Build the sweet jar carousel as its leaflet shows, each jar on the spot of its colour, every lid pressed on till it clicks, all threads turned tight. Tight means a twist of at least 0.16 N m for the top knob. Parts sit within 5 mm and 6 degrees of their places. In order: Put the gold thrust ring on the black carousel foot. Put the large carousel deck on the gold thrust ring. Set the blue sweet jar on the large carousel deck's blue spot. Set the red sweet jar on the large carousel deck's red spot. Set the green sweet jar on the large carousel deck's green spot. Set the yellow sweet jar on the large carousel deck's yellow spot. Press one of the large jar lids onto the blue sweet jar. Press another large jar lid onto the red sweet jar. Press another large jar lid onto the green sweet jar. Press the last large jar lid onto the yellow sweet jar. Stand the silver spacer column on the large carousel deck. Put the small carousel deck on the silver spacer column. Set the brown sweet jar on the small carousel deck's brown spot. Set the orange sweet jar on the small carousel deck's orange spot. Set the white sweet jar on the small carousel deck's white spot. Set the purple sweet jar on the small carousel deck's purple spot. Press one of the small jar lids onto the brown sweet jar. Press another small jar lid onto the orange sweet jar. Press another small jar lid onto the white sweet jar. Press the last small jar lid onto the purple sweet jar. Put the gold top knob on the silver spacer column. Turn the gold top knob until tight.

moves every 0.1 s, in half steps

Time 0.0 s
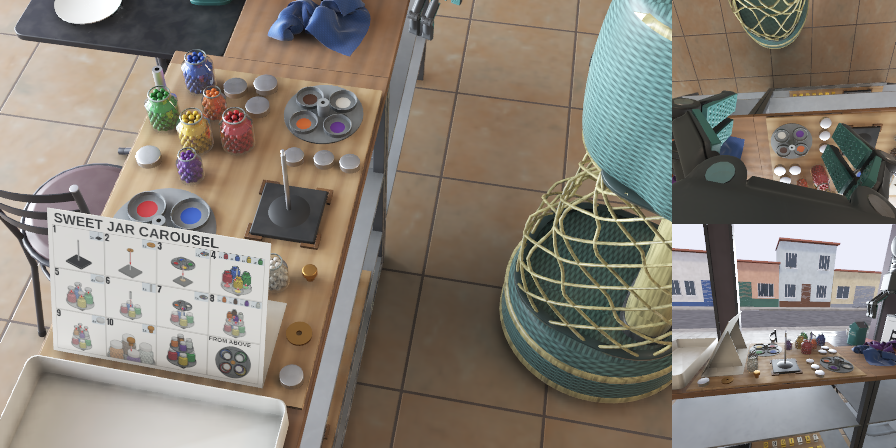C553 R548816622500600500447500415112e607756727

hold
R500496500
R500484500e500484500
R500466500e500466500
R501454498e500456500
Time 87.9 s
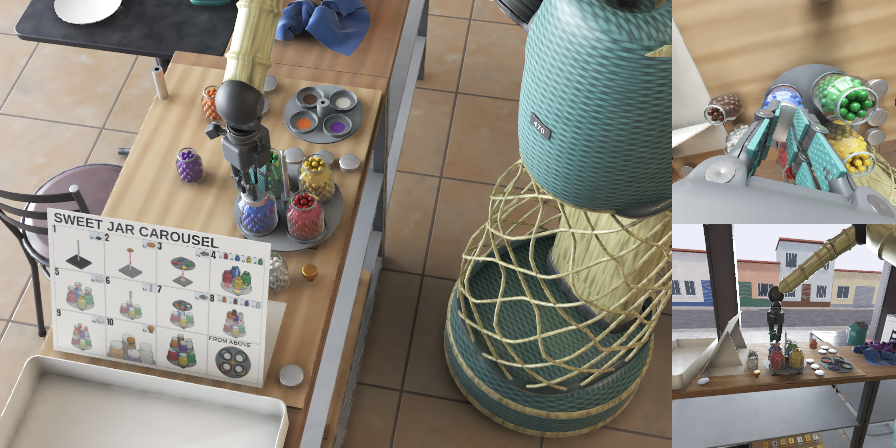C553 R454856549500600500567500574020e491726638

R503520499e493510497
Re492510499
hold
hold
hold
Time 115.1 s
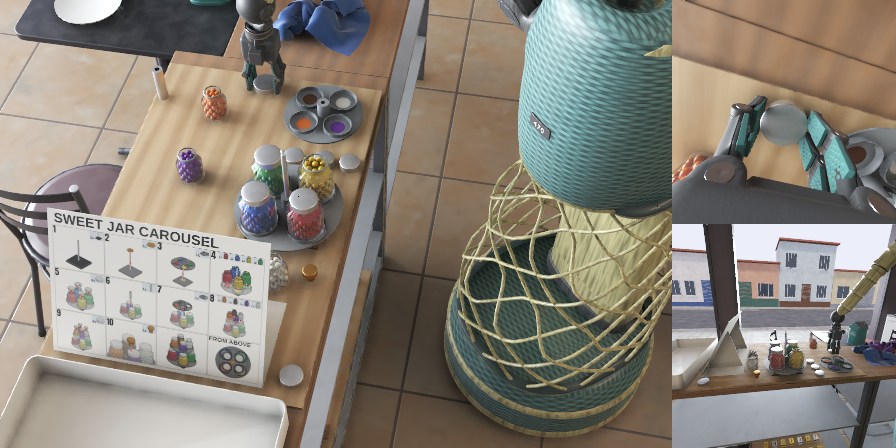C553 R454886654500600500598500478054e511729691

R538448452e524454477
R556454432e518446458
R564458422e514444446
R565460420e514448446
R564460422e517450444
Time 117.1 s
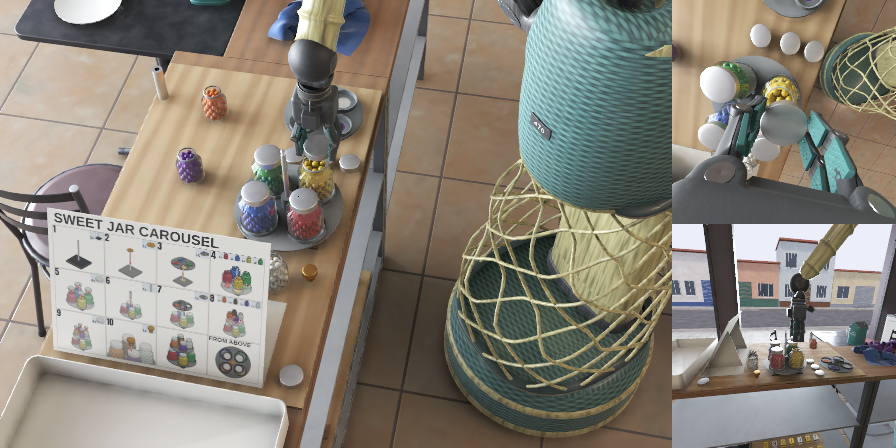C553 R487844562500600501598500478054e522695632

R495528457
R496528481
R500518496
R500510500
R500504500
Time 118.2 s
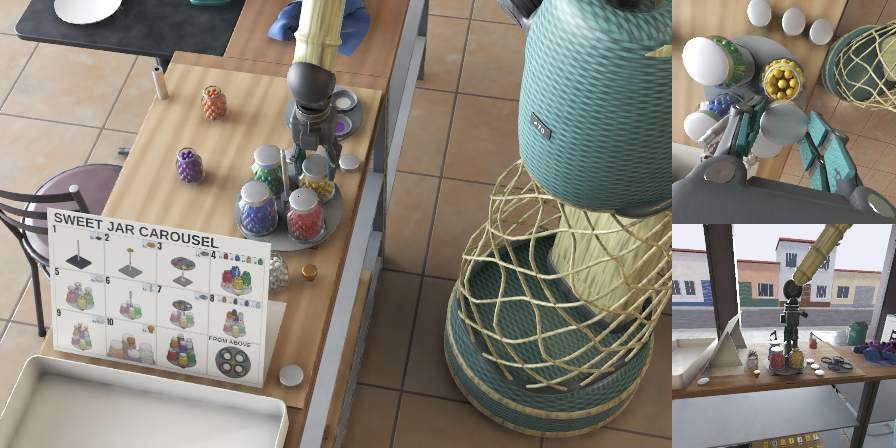C553 R486851557500600501598500478054e517698624

R495508541
R492508542
R493508534
R498508523
R500512511
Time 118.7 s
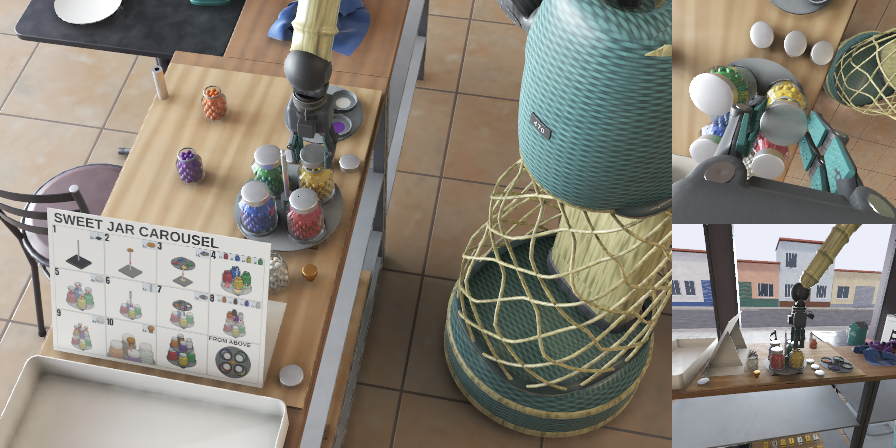C553 R485853567500600500598500478054e517698631

R501516503
R500520500
R500520500
R500520500
R500520500
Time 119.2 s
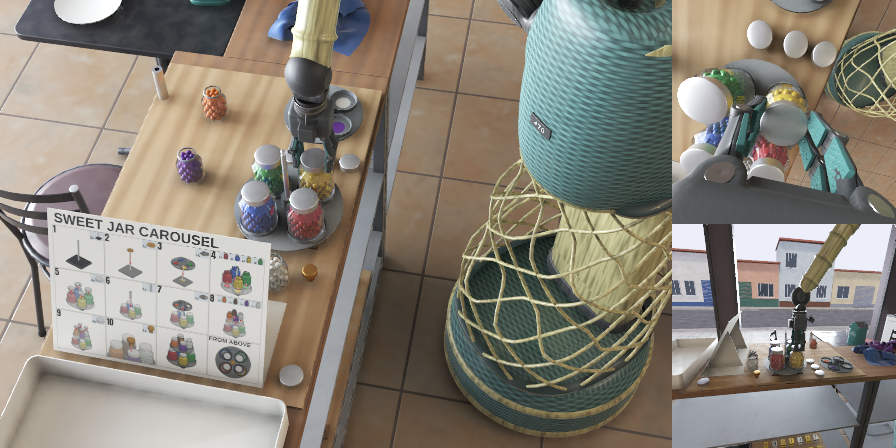C553 R485857567501600500598500478054e515700628

R500526500
R501520498e490510488
R500516500
hold
hold
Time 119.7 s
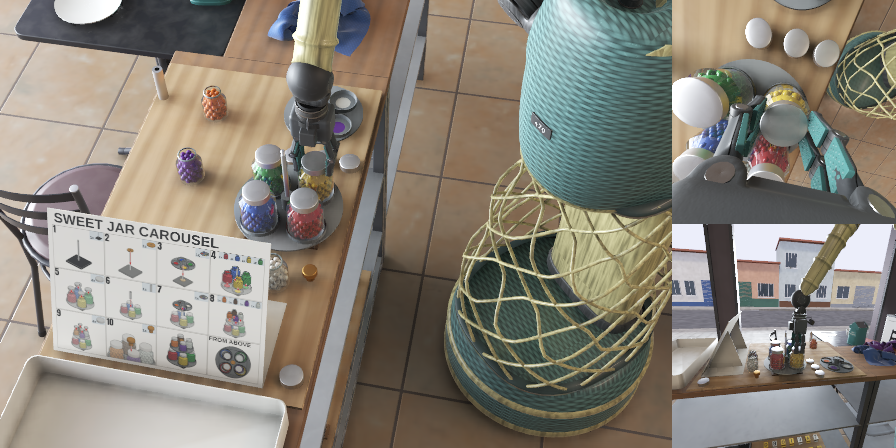C553 R485860567500600500598500478054e513701626

R498514499
hold
hold
R498504499
R498494499
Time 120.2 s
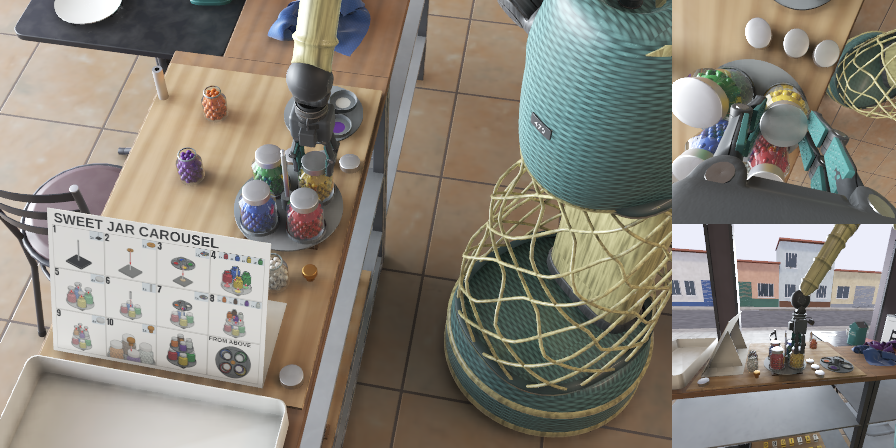C553 R485860567500600500598500478054e513701626

R498488499
R500484500
hold
hold
hold
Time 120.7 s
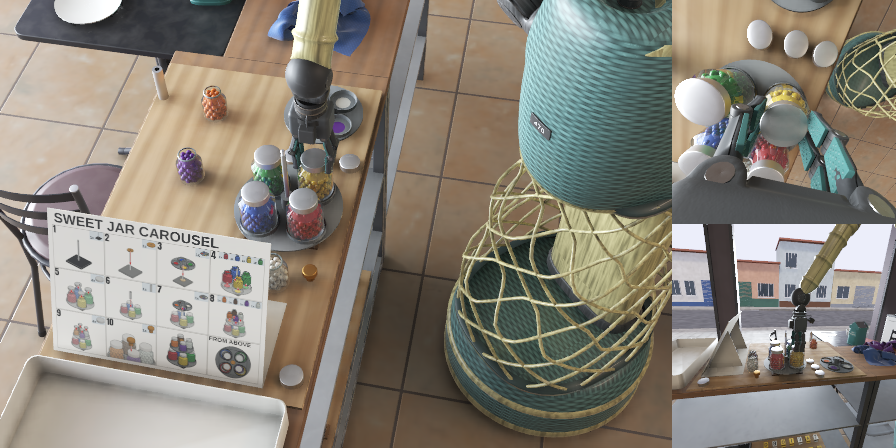C553 R485858567500600500598500478054e515700627

R500504500
R500510500500500500514
R501508498
hold
hold
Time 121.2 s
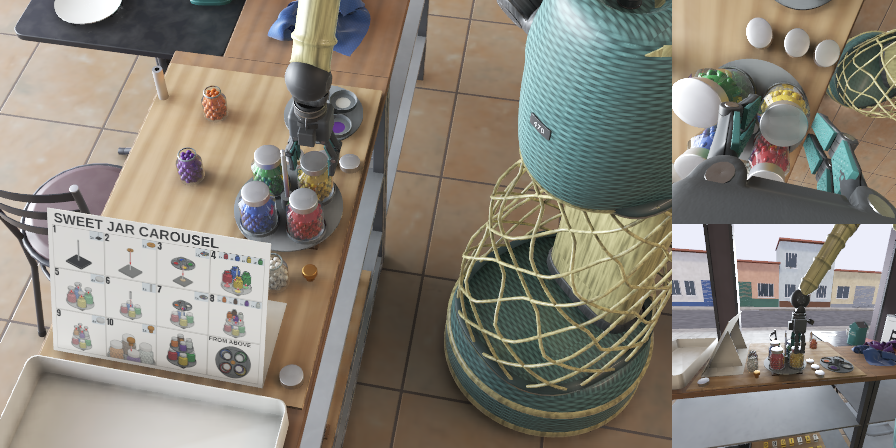C553 R485860567500600500598500478068e514701626

R501496503
R495474507
R484452513500500500497
R459454536
R435474559500500500496
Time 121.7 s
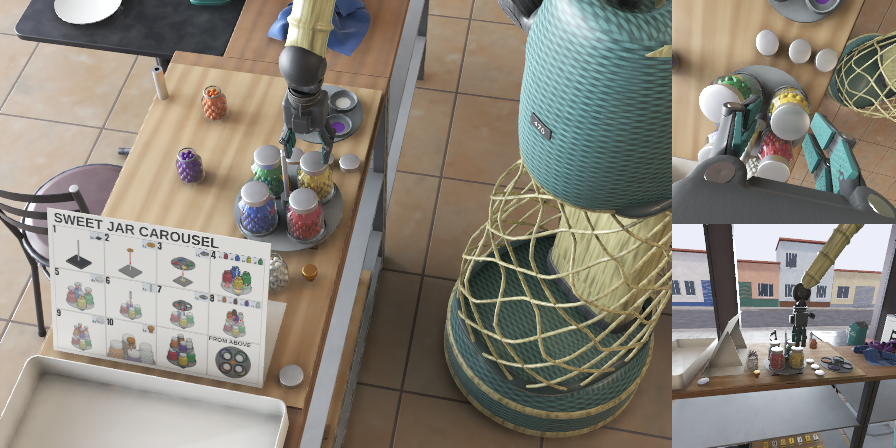C553 R481852571500600500598500478065e516699636

R418496569e481530583
R416508573500500500497
R418512574
R418510574502500501497
R416510573
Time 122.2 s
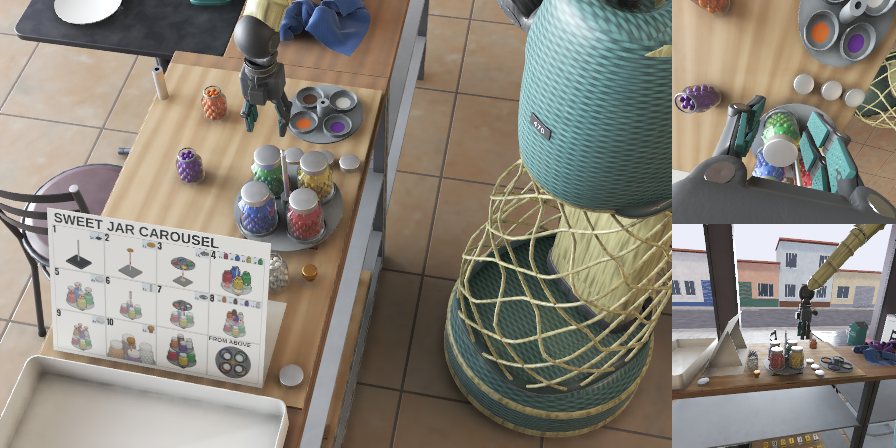C553 R458853591501600500598499478056e511709656

R415510572e480538552
R415512572e480542552
R417510571501500503495e480540546
R419510572
R417510571501500503497
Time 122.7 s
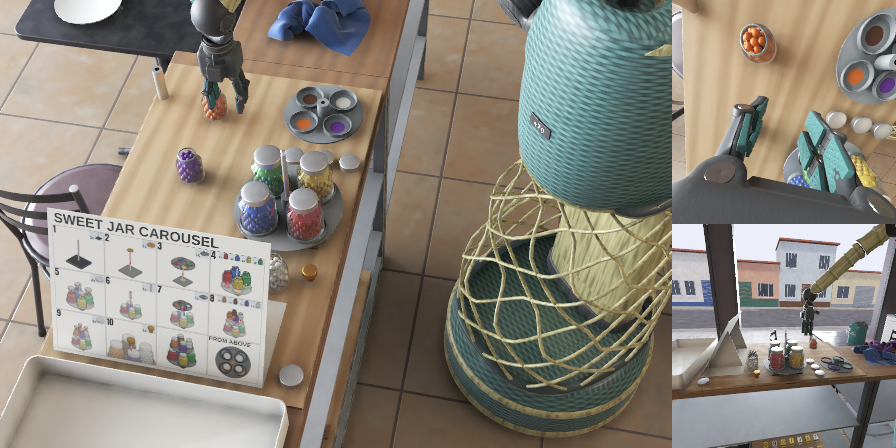C553 R436855610501600500598499478051e506720670

R416510573
R416510573e481548533
R417510571
R417510571500500500495
R417508571
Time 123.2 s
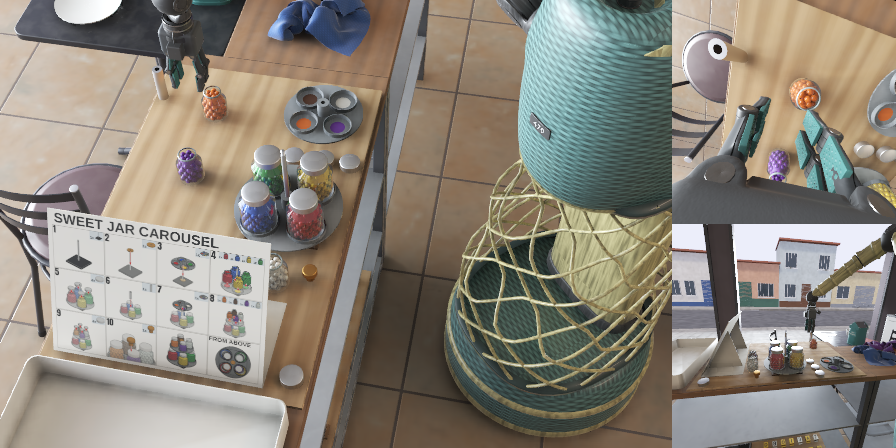C553 R413858630501600499598499478043e500733678

R420510570501500503500
R426508566e478546513
R435506557501500503497e479544511
R452504542
R469502525
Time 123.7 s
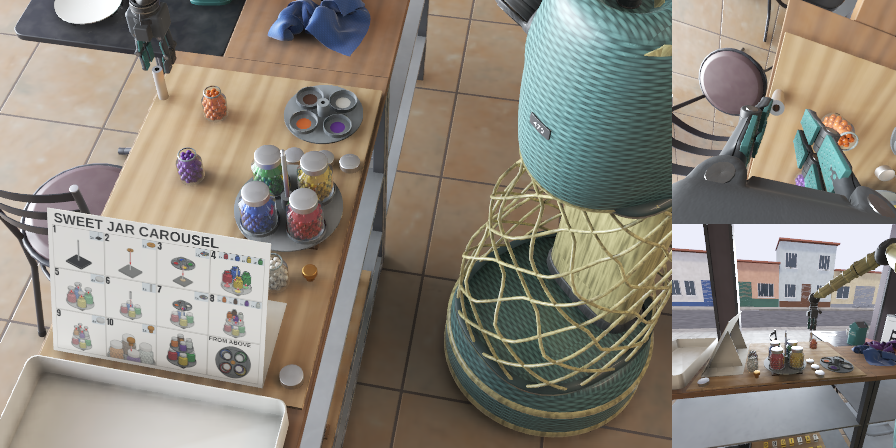C553 R395860646501600499598499479040e494745681

R485500511
R494498504
hold
hold
hold
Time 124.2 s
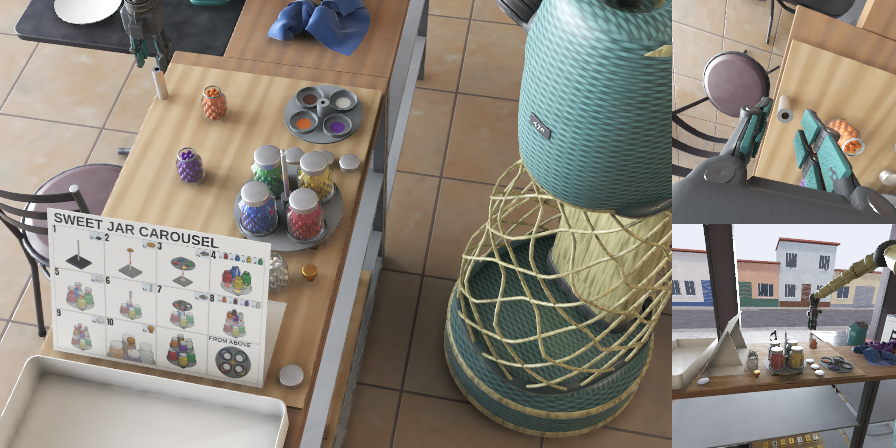C553 R392860648500600500598500479040e493746681

hold
R503516497
R505532493
R504536495
R501534498
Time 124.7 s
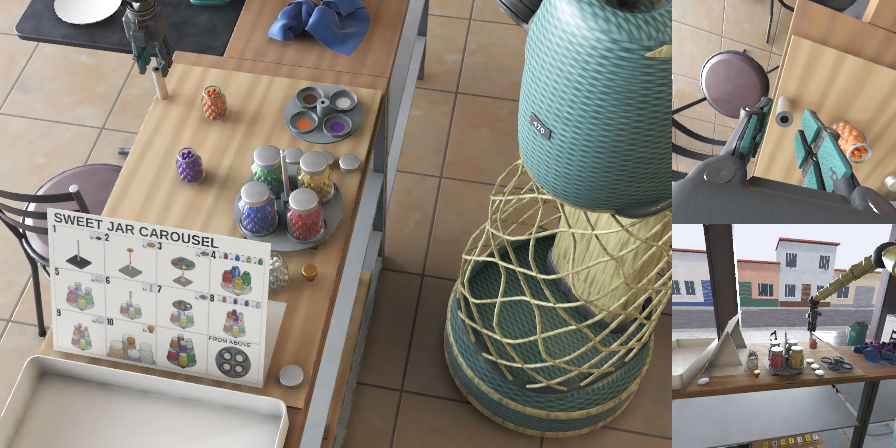C553 R393866648500600500598500479040e492748680

R502530501
R501522498
R503512499
hold
hold
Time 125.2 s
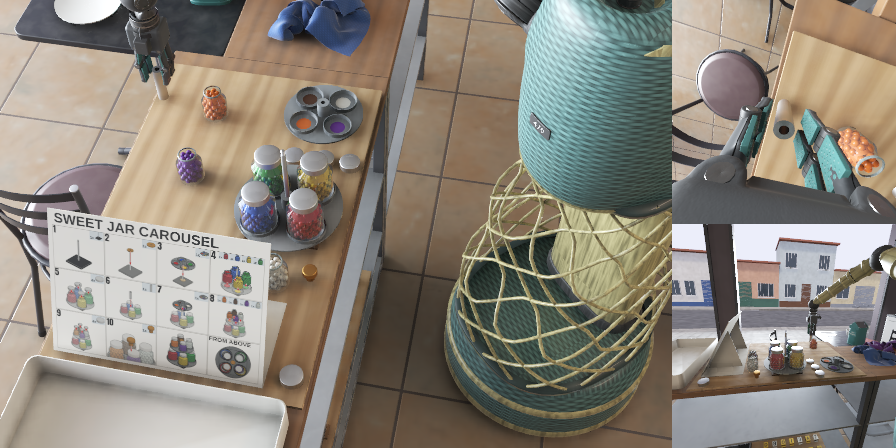C553 R393872648500600500598500479040e490750679

R501498498500502500469
R501498498
hold
hold
R503494497
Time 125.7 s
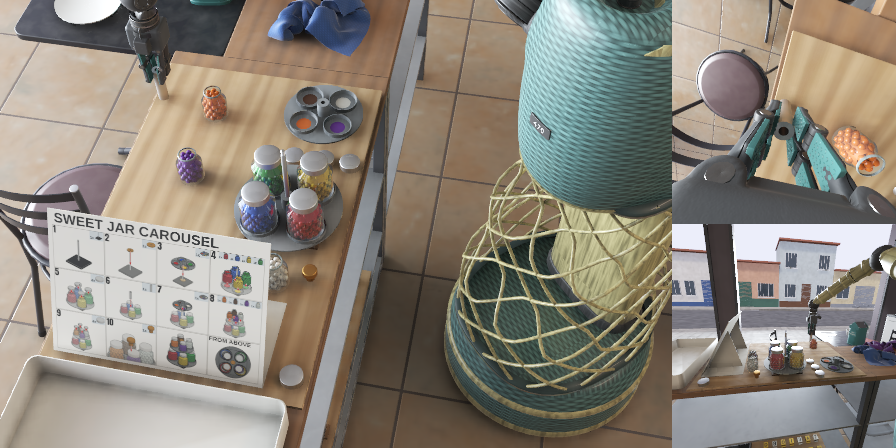C553 R393872648500600500597500478019e490750679

R509474488
R517450477
R539442453e524454499
R557446430e526448493
R565450420
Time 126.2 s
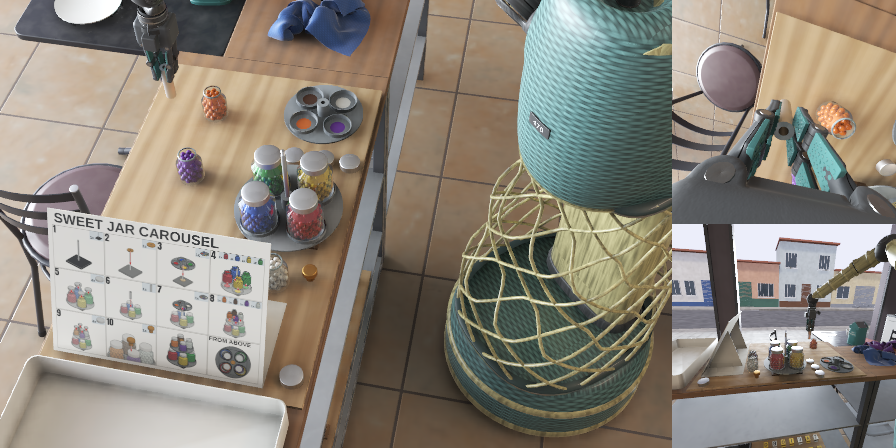C553 R402860637499600500597501478019e495740679

R566450418
R565452420
R562452421e523452479
R562454423
R563456424
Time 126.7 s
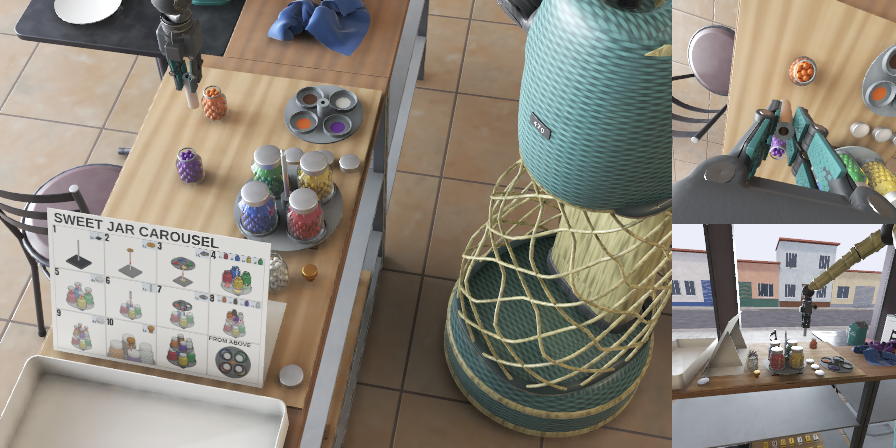C553 R419847616499600500597501478019e503725672

R565454420
R566450418e526456471
R565452420
R562452423
R562454421
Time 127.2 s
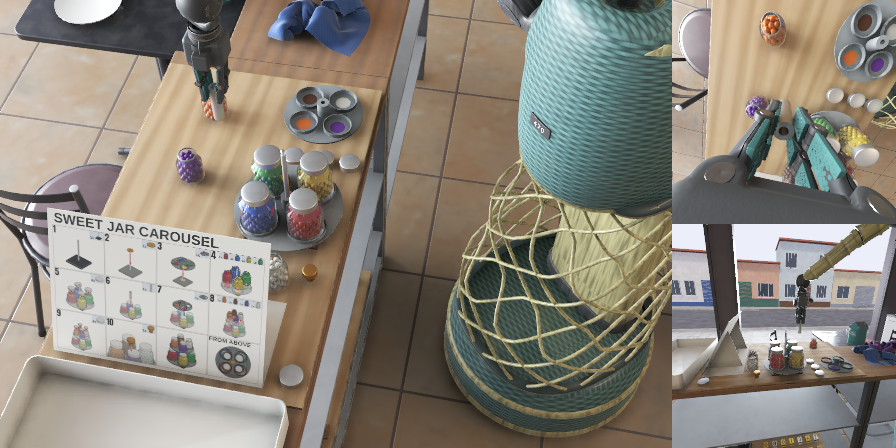C553 R436835595499600500597501478019e510712663

R563452419
R565452420e526466467
R564452422
R563454424
R562454421
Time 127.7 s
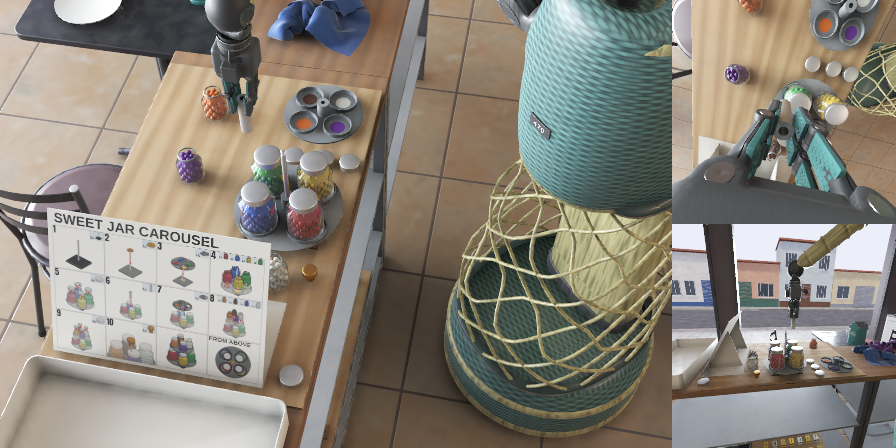C553 R453823574499600500597501478019e518701652

R563452419
R564454422e526474465
R559460429e523478468
R550470438
R532492456
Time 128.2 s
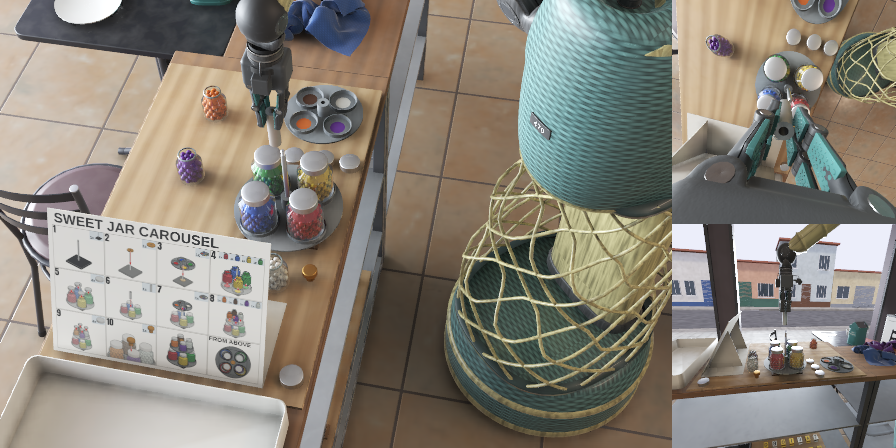C553 R468813555499600501597501478019e526693641

R515514478
R505518493
R501510498498498499500
hold
hold
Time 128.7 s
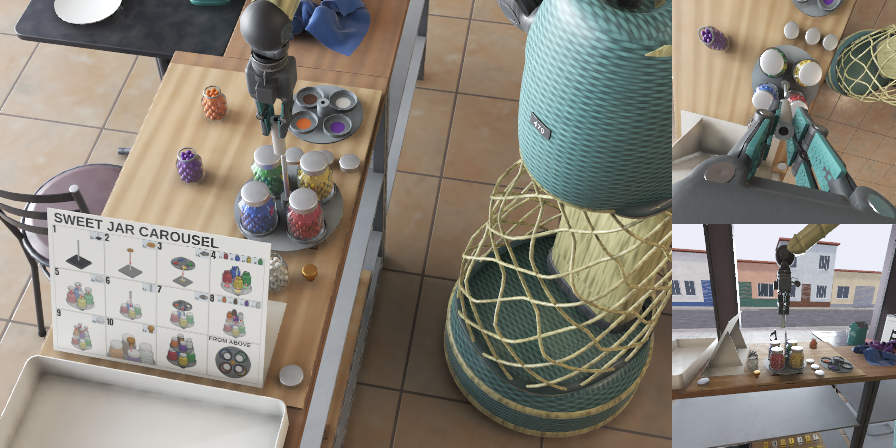C553 R469816553500600500598500478019e525694639

hold
hold
hold
hold
R502498511
R501498524
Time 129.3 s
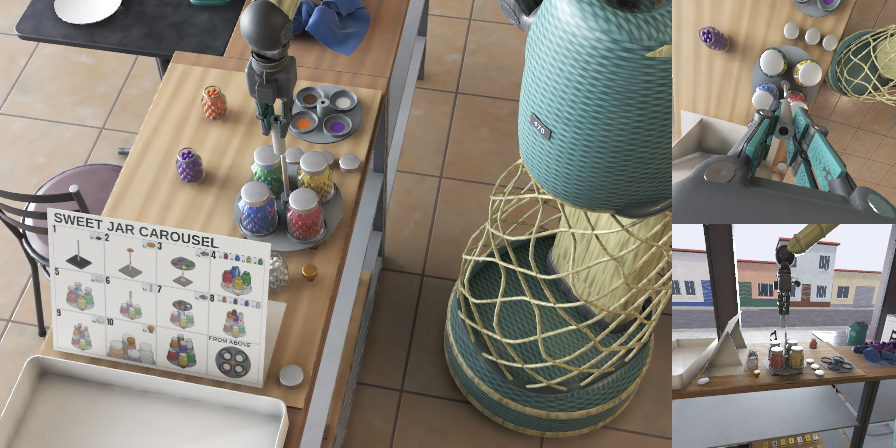C553 R469816554500600500598500478019e525693639

R501498526
R499500519
R501508509
R501514503
R500516500
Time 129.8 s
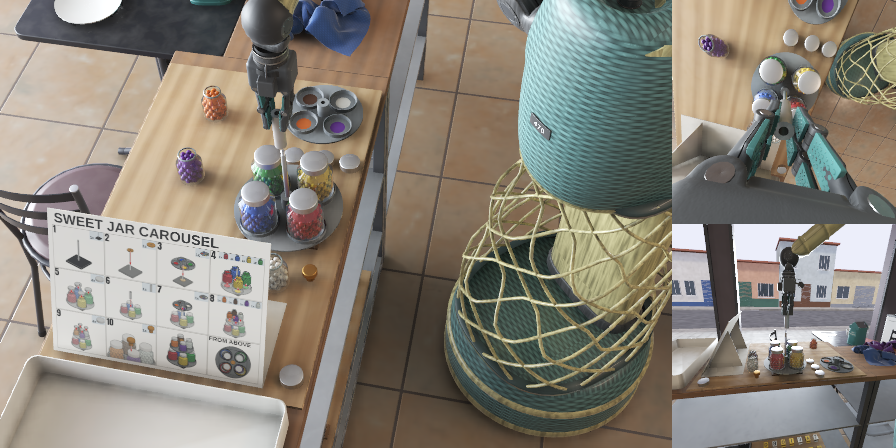C553 R469817559500600500598500478019e526694642

R500516500
R501514498
R501512498
R501512498
hold
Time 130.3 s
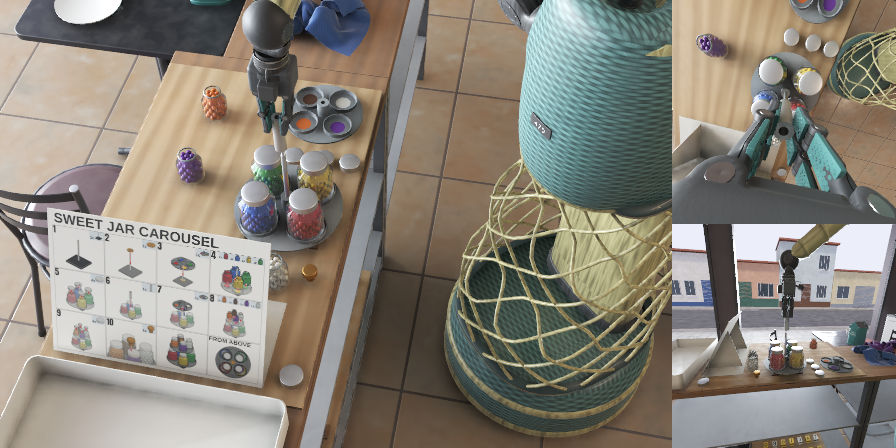C553 R469820559499600500598500478019e525694641

hold
R500502500
R501494498
R501486498
R503480499
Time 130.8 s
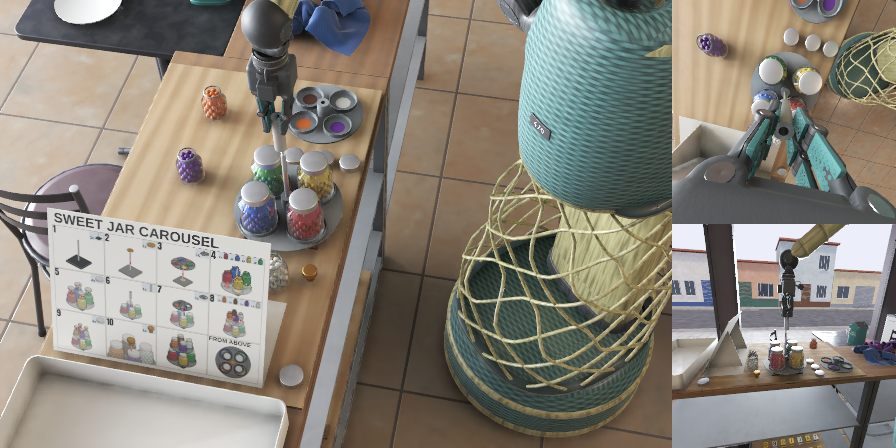C553 R469819559500600500598500478019e525694642

R502486501
hold
hold
hold
R501498496
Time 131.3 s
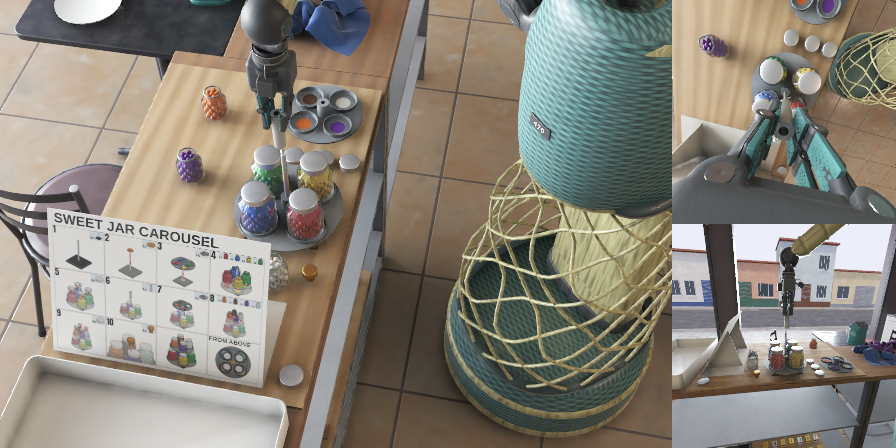C553 R469817559500600500598500478019e526693642

R502500494
R501508496
R501514498
R501518498
R501516498
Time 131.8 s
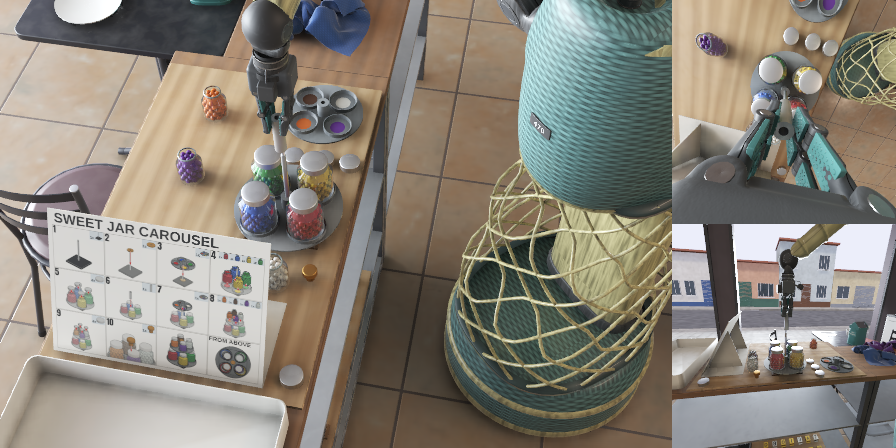C553 R469820558500600500598500478019e525694640

R500510500
hold
R500510500
hold
hold
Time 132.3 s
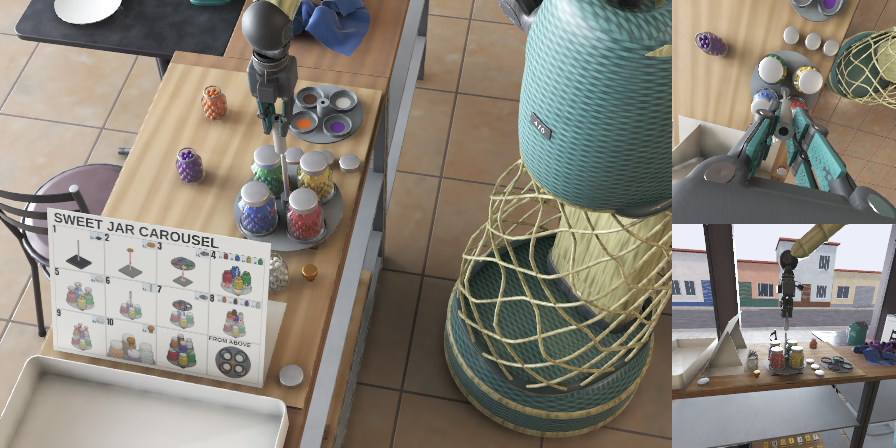C553 R469820558500600500598500478019e525694640

R500502500
R500492500
R500484500e503500510
R503480499
hold
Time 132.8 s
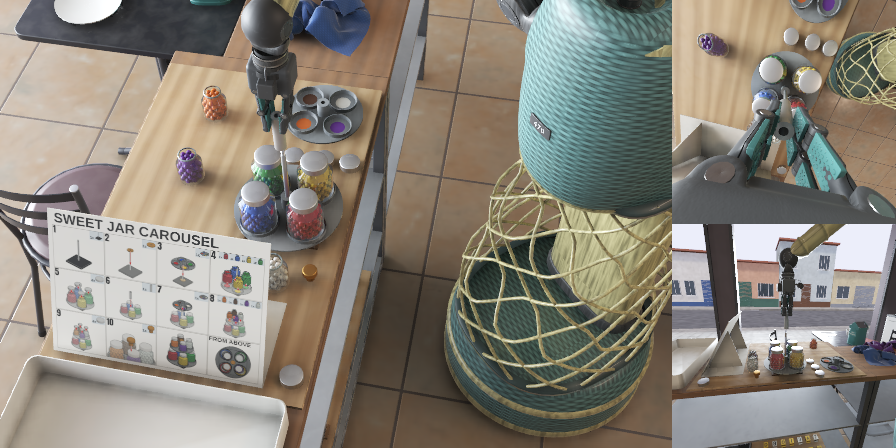C553 R469817558500600500598500478019e525694642

R500496500
hold
hold
R500498504
R502500507
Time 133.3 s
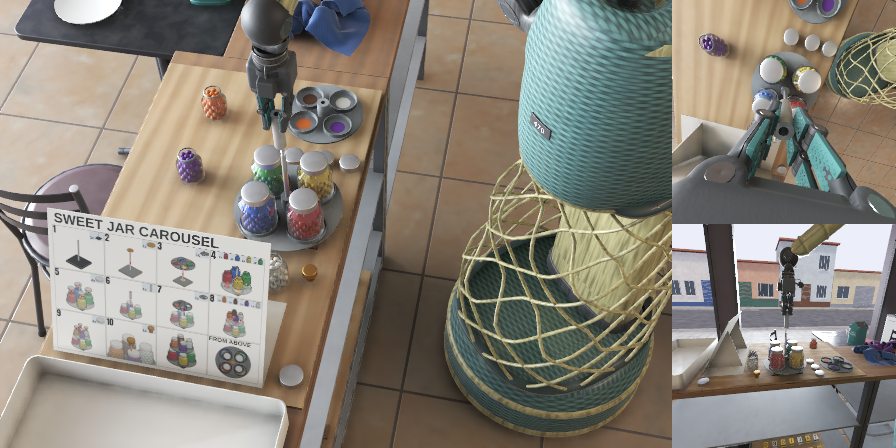C553 R469817558500600500598500478019e526694642

R500508506
R499516502
R501520498
R501518498
R502512501
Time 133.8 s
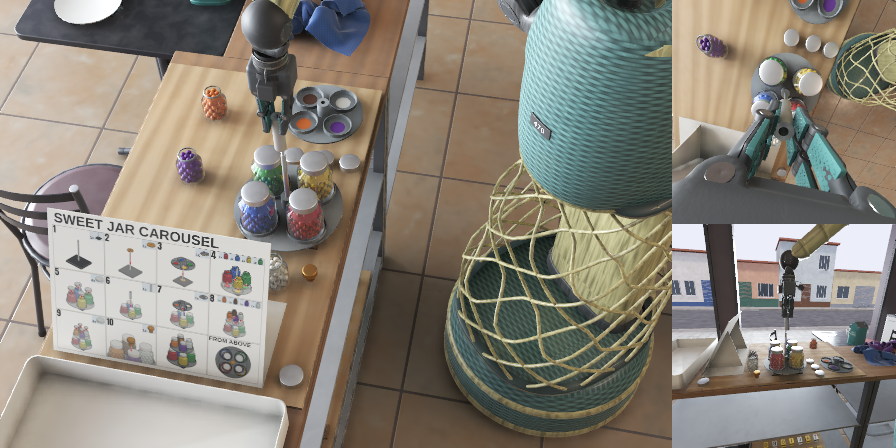C553 R469820559500600500598500478019e525694642

hold
hold
R501512498
R501510498
R501502498
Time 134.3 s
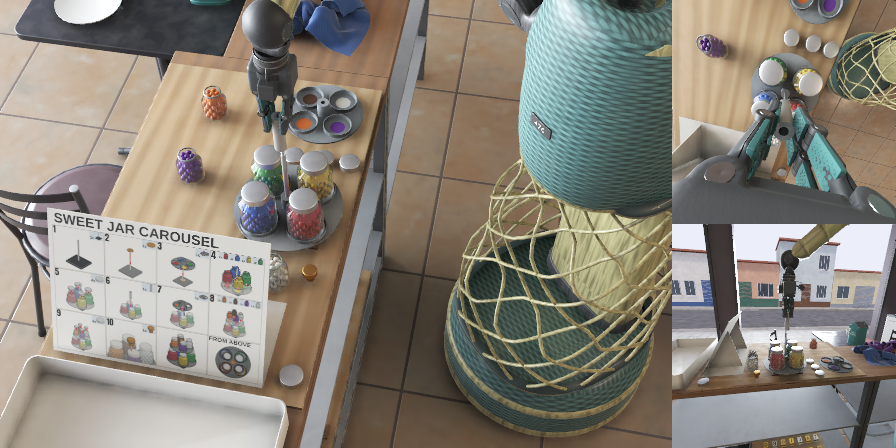C553 R469820559500600500598500478019e525694642

R501494498
R501486498
R502480501
R502486501
hold
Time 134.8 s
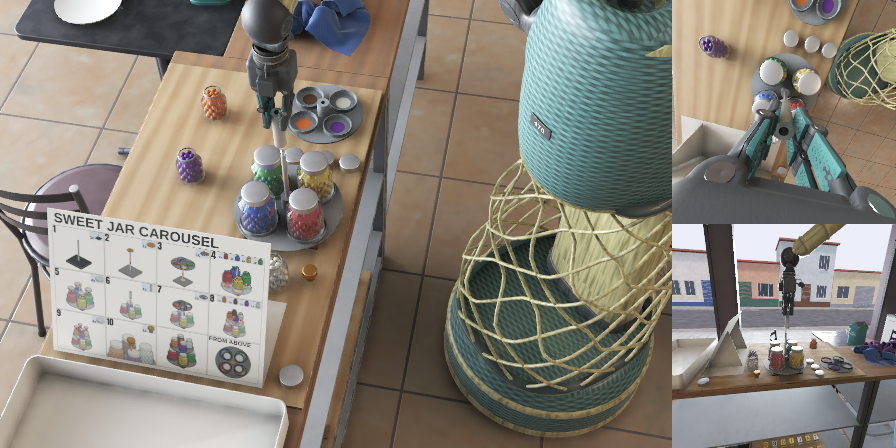C553 R469817559500600500598500478019e526694643

hold
hold
hold
R505498493
R506502490
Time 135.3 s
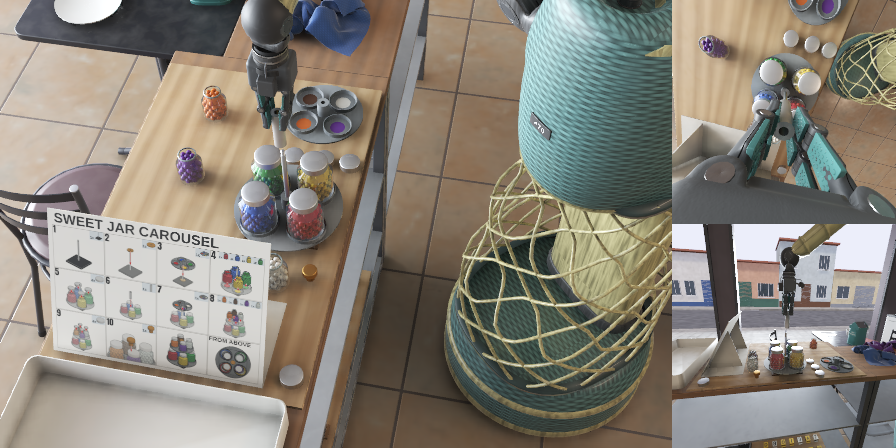C553 R469817559500600500598500478019e526693642

R505510491
R503516497
R500520500
R500520500
R500512500
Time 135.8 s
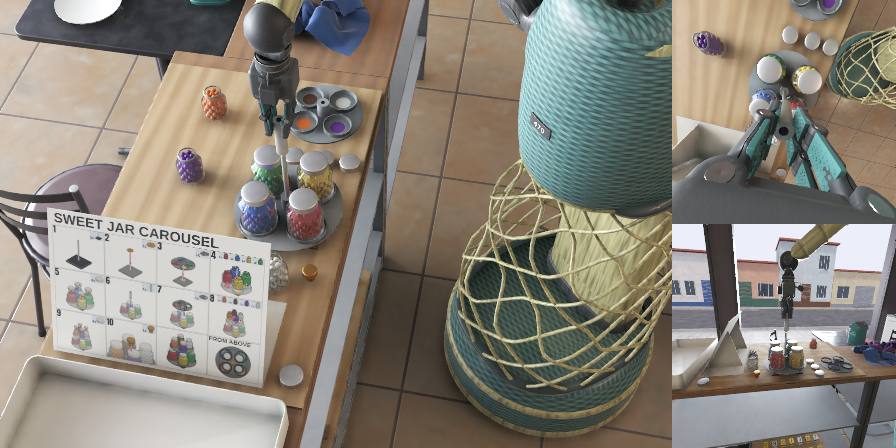C553 R470821558500600500598500478019e524694640

hold
hold
R500524500
R500552500e475516482
R501576498e465522474
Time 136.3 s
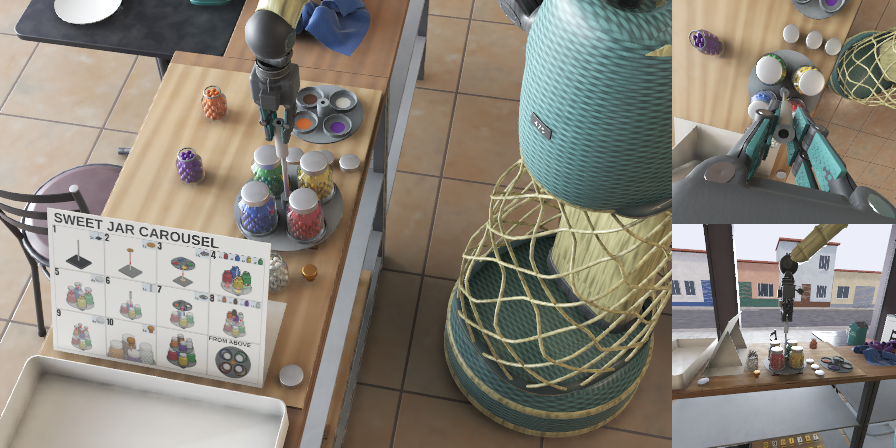C553 R470826558500600500598500479019e522696638

R498590499e461524462
R500586500e462524460
R501580503e464524459
R499570502e469524463
R499558502e476522467
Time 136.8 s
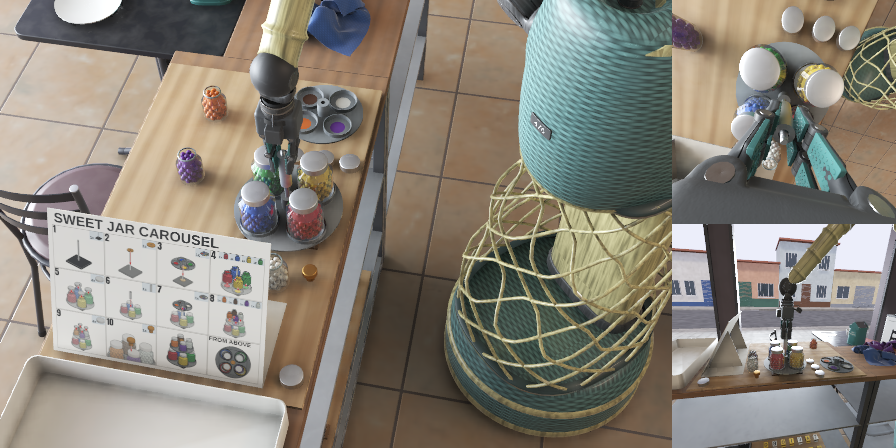C553 R470849558500600500598500478019e512702628

R499542502e481516476
R499528502e487512484
R499514502e492506493
Re498504499
hold
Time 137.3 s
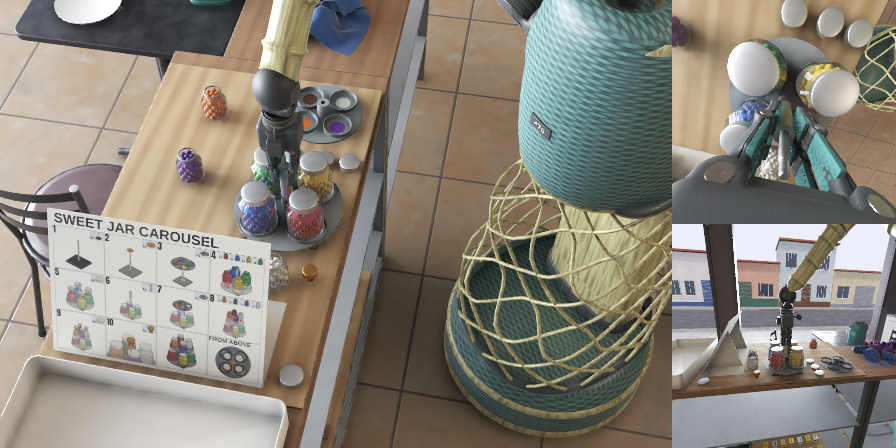C553 R470856558500600500598500479019e509705624

hold
R499498502500500500517
hold
hold
hold
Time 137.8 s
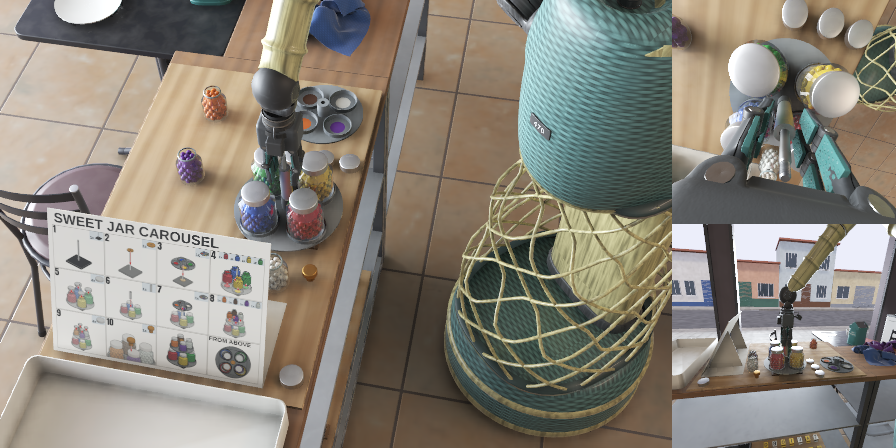C553 R470856558500600500598500479036e509705624

R500494500
R501472503500502500500
R504452512
R513450544500506500500
R519466574500510500503
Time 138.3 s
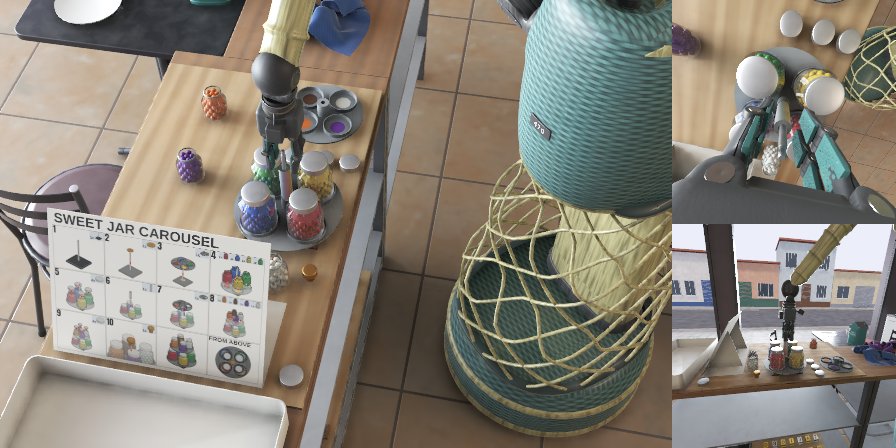C553 R471848562500600500597500476036e514701631

R522498588500512500500
R523528592503512499500
R524542593503514499500e510498536
R524542593500514500500
R526540595500512500500
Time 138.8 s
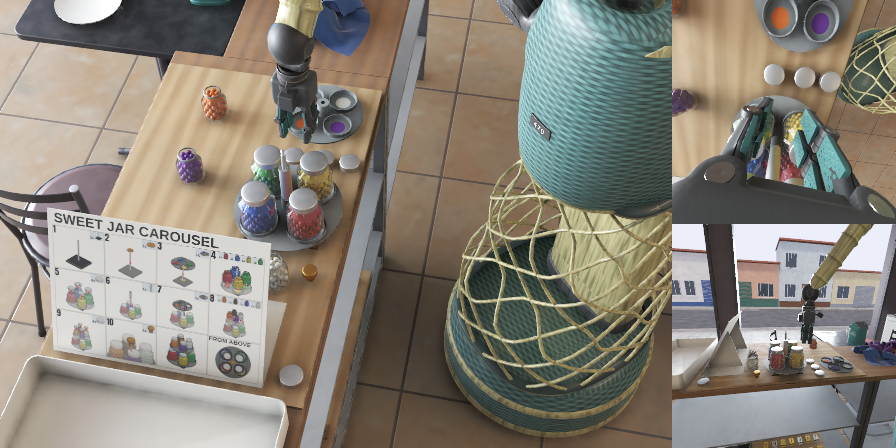C553 R477854587500600499594500465039e519699644

R524540595502512501500
R523540592503514499503
R524540593503514499500
R524542595502512501500
R524540593502512501500
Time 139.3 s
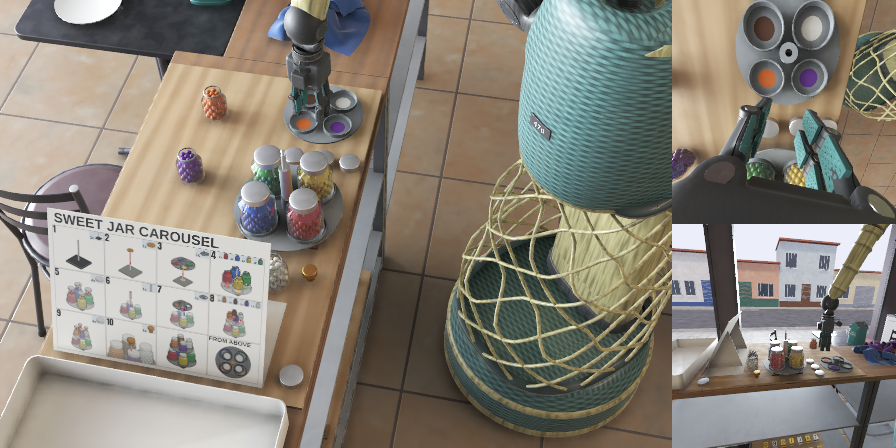C553 R483865613500600499589500454042e520699650

R521536585502512501500
R519532574502510501500
R513524554502506501500
R509514533503504499500
R504506517
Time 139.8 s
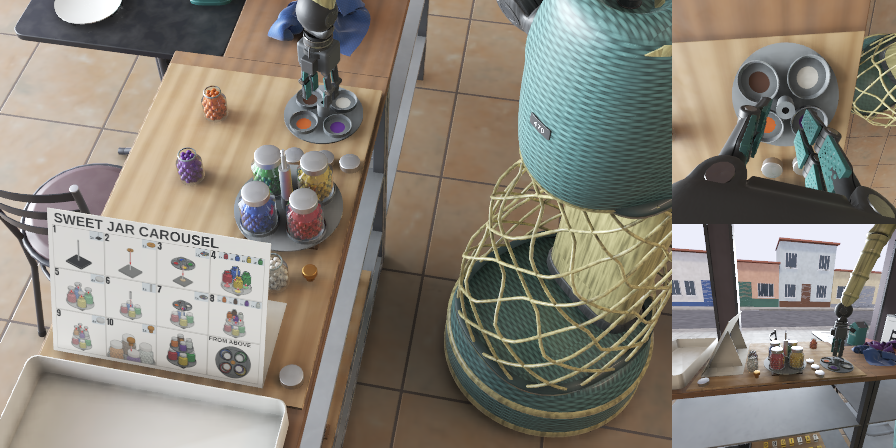C553 R488873630500600499585500447042e519701654

R502502507502502501500
hold
hold
hold
hold
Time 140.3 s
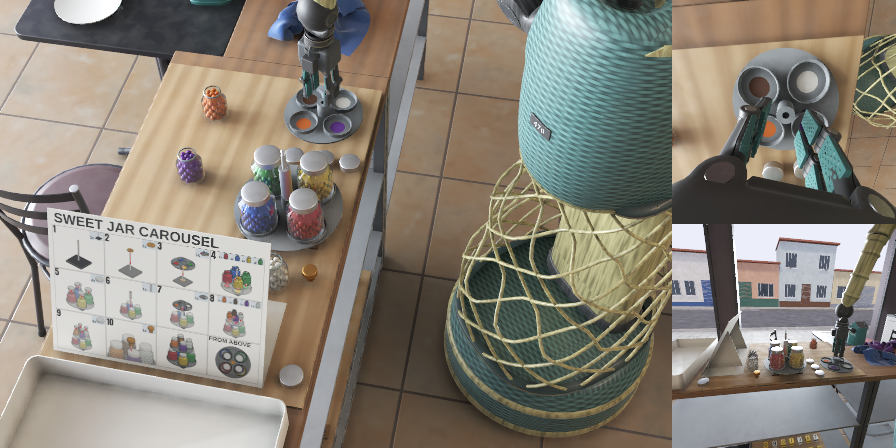C553 R488873631500600500584500446042e519701653

R503516499
R503532499500498500500
R501538498
R501534498
R503528499
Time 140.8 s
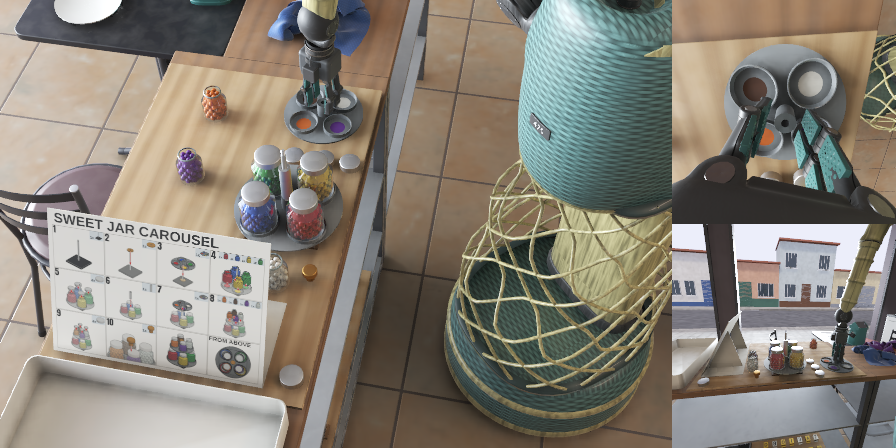C553 R488880631500600500585500447042e511705645

R503522499
R500514500
hold
hold
R503498499500500500470
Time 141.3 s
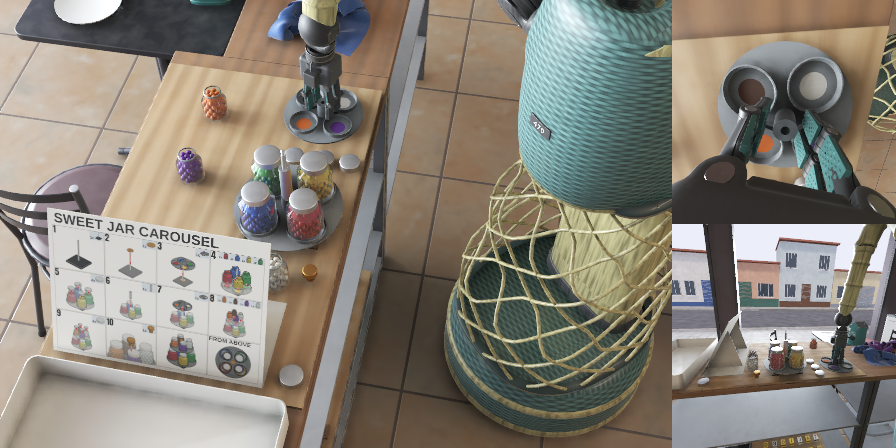C553 R488884631500600500585500447042e508708642

hold
hold
hold
R500494500
R500470500e528482539
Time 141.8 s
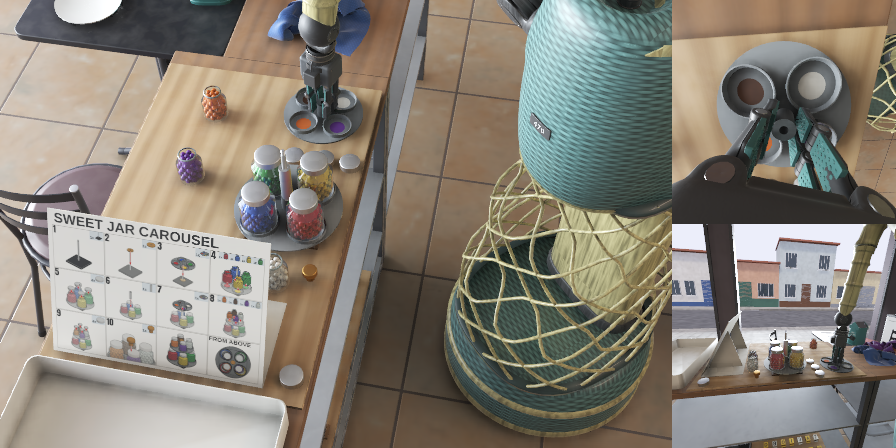C553 R488883631500600500585500447025e508708643

R500442500e559464565
R502412501e585448569
R501396498e603444572
R499390491500496500500
R498394484501492498500
